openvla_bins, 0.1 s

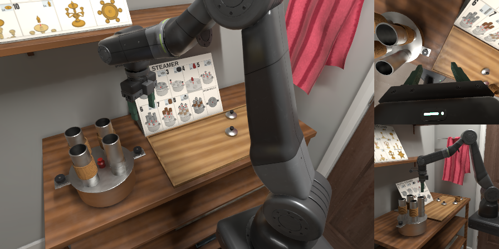R -144 -48 762, 1 78 63, 55 -53 65, 73. Base. Camera 703, -1 -78 -63

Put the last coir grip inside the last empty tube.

146 127 135 128 128 128 170 128 128 128
